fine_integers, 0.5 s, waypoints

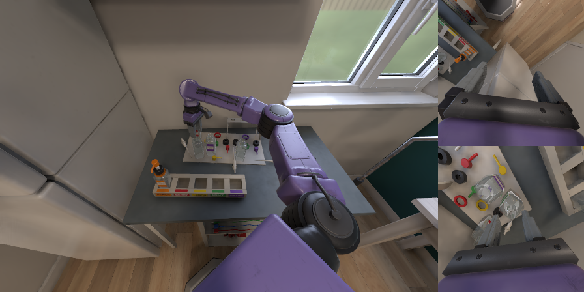R 614 -297 184, -1 0 -100, -46 89 0, 44. L 380 249 533, 0 0 -100, 0 100 0, 94. Base. Head -38 46. Camera 114 -50 652, 55 -43 -72, -61 -79 0
61399,-29651,18362,7381,-30461,-18,4428,38002,24946,53338,-2,31407,17,9400,0,0,0,-6608,8043

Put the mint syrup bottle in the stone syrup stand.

61412,-29583,13944,7459,-30516,44,4428,37942,24955,53353,0,31406,15,9400,-1,0,0,-6606,8041
